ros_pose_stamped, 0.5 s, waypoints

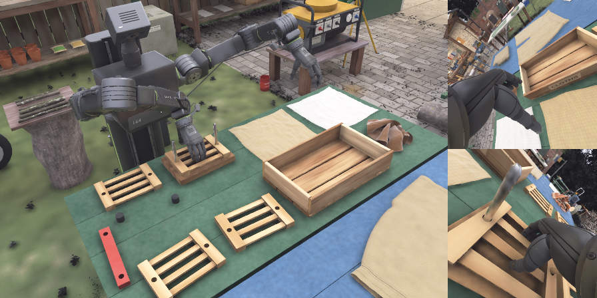R 341 63 42, 0 0 -100, 100 -6 0, 52, tips 12 7 104, 17 72 105, 3 72 105, -11 73 102, -23 68 92. L 477 455 251, 0 -1 -100, -98 -21 0, 81, tips 13 10 103, 18 -89 104, 3 -90 105, -11 -90 102, -24 -88 86. Base. Camera 1284 -450 858, -66 44 -60, 59 80 -6
right_pose: {position: {x: 0.3413, y: 0.0634, z: 0.0415}, orientation: {x: 0.727, y: 0.686, z: 0.000, w: 0.002}}
right_gripper: {position: 0.0525}
right_thumb: {thumb_x: 0.0123, thumb_y: 0.0072, thumb_z: 0.1045}
right_index: {index_x: 0.0170, index_y: 0.0722, index_z: 0.1053}
right_middle: {middle_x: 0.0033, middle_y: 0.0724, middle_z: 0.1053}
right_ring: {ring_x: -0.0107, ring_y: 0.0725, ring_z: 0.1017}
right_little: {little_x: -0.0229, little_y: 0.0683, little_z: 0.0916}
left_pose: {position: {x: 0.4773, y: 0.4550, z: 0.2506}, orientation: {x: 0.777, y: -0.629, z: 0.002, w: 0.003}}
left_gripper: {position: 0.0806}
left_thumb: {thumb_x: 0.0127, thumb_y: 0.0104, thumb_z: 0.1033}
left_index: {index_x: 0.0177, index_y: -0.0891, index_z: 0.1042}
left_middle: {middle_x: 0.0033, middle_y: -0.0896, middle_z: 0.1052}
left_ring: {ring_x: -0.0105, ring_y: -0.0901, ring_z: 0.1021}
left_little: {little_x: -0.0237, little_y: -0.0879, little_z: 0.0857}
base: {forward: 0.0000, left: 0.0000, turn_left: 0.000}

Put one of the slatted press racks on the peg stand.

right_pose: {position: {x: 0.3411, y: 0.0634, z: 0.0415}, orientation: {x: 0.728, y: 0.686, z: 0.000, w: 0.002}}
right_gripper: {position: 0.0659}
right_thumb: {thumb_x: 0.0123, thumb_y: 0.0019, thumb_z: 0.1043}
right_index: {index_x: 0.0170, index_y: 0.0774, index_z: 0.1053}
right_middle: {middle_x: 0.0033, middle_y: 0.0812, middle_z: 0.1053}
right_ring: {ring_x: -0.0108, ring_y: 0.0772, ring_z: 0.1018}
right_little: {little_x: -0.0230, little_y: 0.0770, little_z: 0.0906}
left_pose: {position: {x: 0.4773, y: 0.4551, z: 0.2507}, orientation: {x: 0.777, y: -0.629, z: 0.002, w: 0.003}}
base: {forward: 0.0000, left: -0.0001, turn_left: 0.000}
